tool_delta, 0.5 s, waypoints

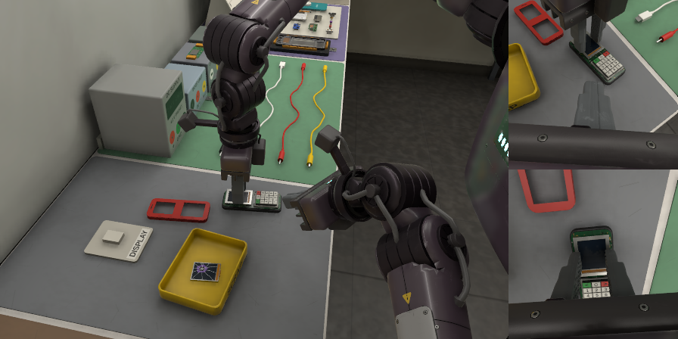R -20 515 547, 0 100 0, 9 0 100, 26. L 68 458 465, -51 64 57, 75 0 66, 0. Base. Camera 544, 1 65 76, 100 -1 0

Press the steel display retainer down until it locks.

R500500514500500500500 L500500499500500500501 B500500500
